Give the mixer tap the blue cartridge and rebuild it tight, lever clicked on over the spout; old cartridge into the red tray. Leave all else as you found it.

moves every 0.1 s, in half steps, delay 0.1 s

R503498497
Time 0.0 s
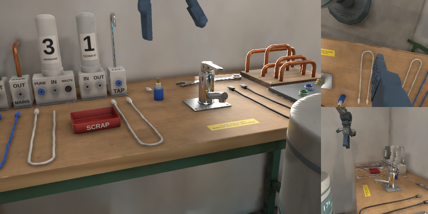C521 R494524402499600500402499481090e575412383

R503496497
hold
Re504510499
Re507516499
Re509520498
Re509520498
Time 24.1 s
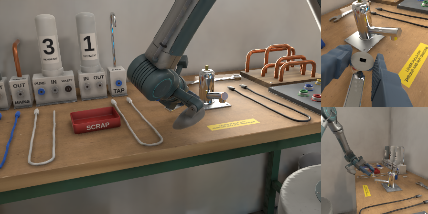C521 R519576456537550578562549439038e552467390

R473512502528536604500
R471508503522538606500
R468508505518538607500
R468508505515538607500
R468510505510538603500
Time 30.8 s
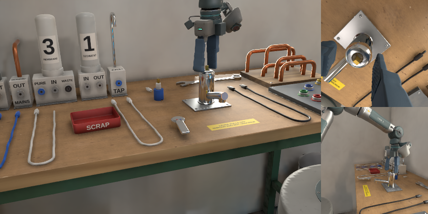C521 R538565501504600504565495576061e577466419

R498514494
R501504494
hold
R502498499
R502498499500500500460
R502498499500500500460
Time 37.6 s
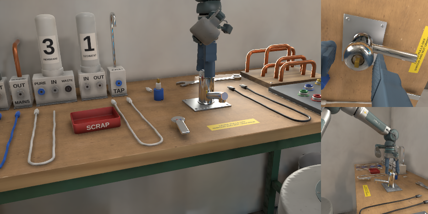C521 R533567488501600495500495400062e576465415

R478498508500608500500
R479498512503608500500
R481496518503608500500
R485496520500606500500
R491498523500606500500
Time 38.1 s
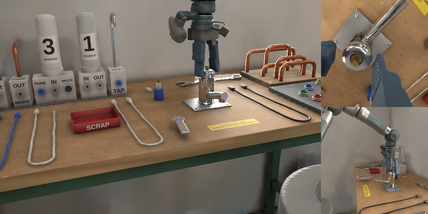C521 R527566492496600497415495447062e575466418

R496498527502608499500
R500496526502608499500
R508496525503608500500
R513498523502606499500
R518498519502602499500
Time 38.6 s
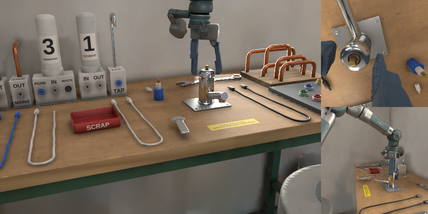C521 R526566499495600502410495544062e574468420

R520500515502594499500
R518500506502572499500
R514500499502544499460
R507498496502520499460
R503498497500506500460
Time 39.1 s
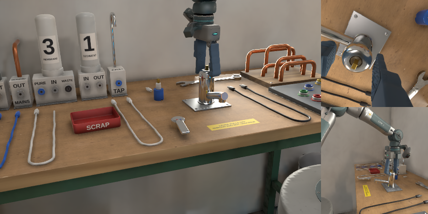C521 R530567501497600504455495589053e575467420

R498496504501500502460
R497496505501500502490
R497496505503500500490
R497496505503498500490
hold
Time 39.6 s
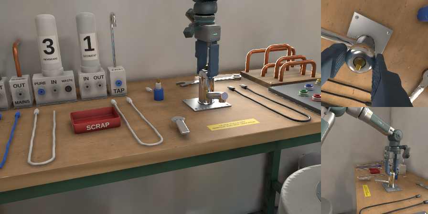C521 R531567500499600504457496590047e575468420

hold
hold
hold
R494496502504484505500
R492498499504464505500
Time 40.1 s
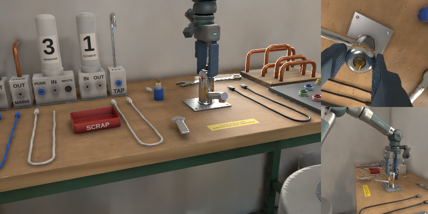C521 R531567500499600503455497589046e575468421

R488498495504432505500
R485498489504406505500
R486498483502392506500
R489498480502386506500
R493498479501382507500
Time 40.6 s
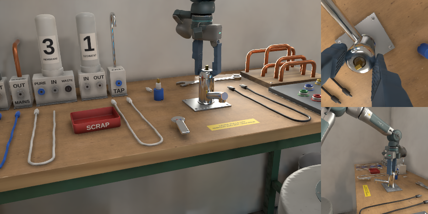C521 R528567497497600501406497535046e574467419

R498498478498382507500
R503498479498382507500
R508498481498382507500
R512498483497382505500
R514498486497382505500
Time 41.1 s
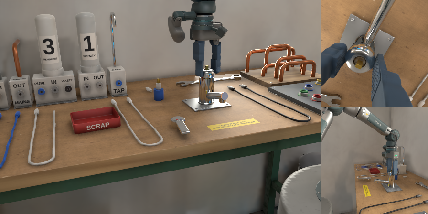C521 R529567491498600497424496435046e575466417

R518500490495382504500
R521500493495382504500
R520500499494382502500
R521500503496382501500
R520500509496382501500
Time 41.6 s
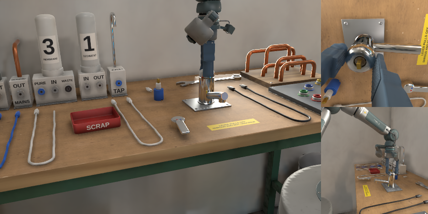C521 R535566489501600496521496402046e577465415

R519500513496384498500
R514500517496384498500
R511500520497384497500
R505500522499388498500
R502500522500396497500
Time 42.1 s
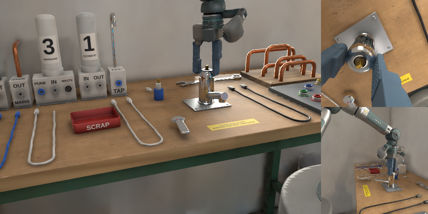C521 R539566493504600498596496472046e578465417

R498500517500420497500
R499500511500448497516
R498500507502474499500
R498502501
hold
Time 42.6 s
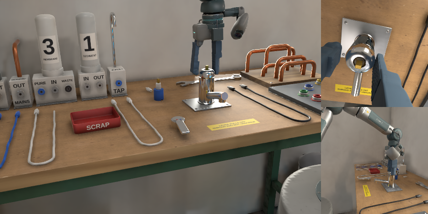C521 R539566497504600501597496523062e577466418

R499498496502498499500
hold
hold
R502496496500508500500
R508496494500520500500
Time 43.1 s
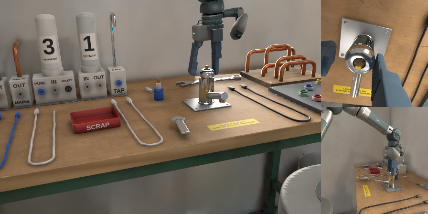C521 R539567497505600501597494523062e577466418

R508494488500544500500
R508496481500570500500
R500496474500590500500
R493496472500602500500
R487498475500606497500
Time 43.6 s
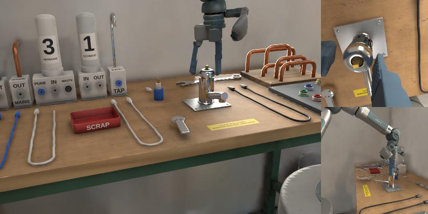C521 R540566493505600498593495465062e578465415

R485498479499608498500
R480498482500608500500
R477498485502608499500
R474498490502608499500
R473498496501608502500
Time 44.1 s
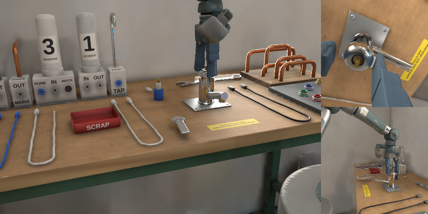C521 R535566488502600494520494402062e577465415

R477498503501606502500
R478498508500606500500
R477498513500608500500
R481496518502608499500
R485496520502608499500
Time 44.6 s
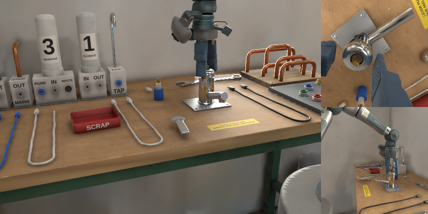C521 R528566490496600495428494431062e575466417

R491498523503608500500
R498498525503608500500
R502496524502606499500
R508496525502606499500
R512498524502606499500
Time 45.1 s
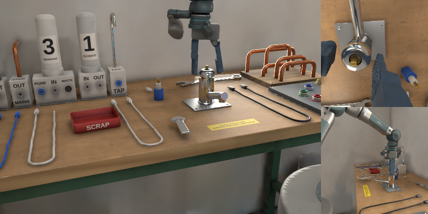C521 R526566497495600501403495524062e574467420

R518500519502604499500
R520500515503594500500
R518498506503570500500
R514498499502544499460
R507500496500522500460
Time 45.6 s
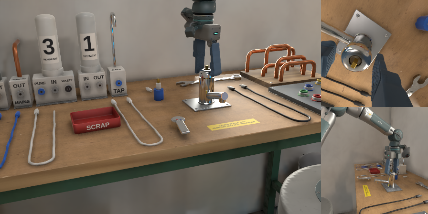C521 R530566501497600505451494587062e575467420

R502498499500506500460
R500498500500500500460
R498496504500500500490
R498496504501500502490
R498496504503498500490
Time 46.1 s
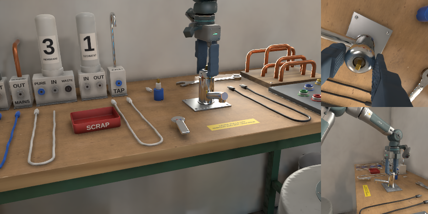C521 R531567501498600504457496590048e575467420

hold
hold
hold
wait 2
R496496501501484502500
R492496499501462502500
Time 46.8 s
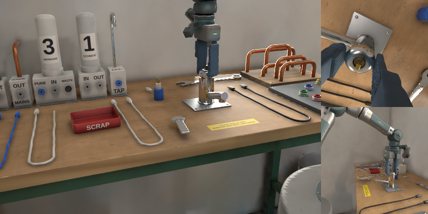C521 R531567500498600504453496588048e575467420

R488496492501432502500
R485496489500406503500
R486496483500392503500
R489496480500386503500
R495496478498382504500
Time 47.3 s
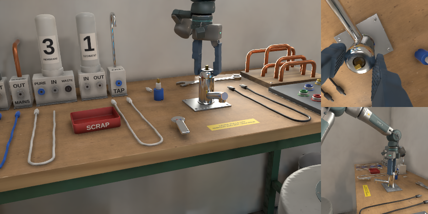C521 R528567496496600501403496525048e574467419

R499496477498382504500
R503496479499382506500
R508496481499382506500
R513498484498382504500
R515498487497382503500
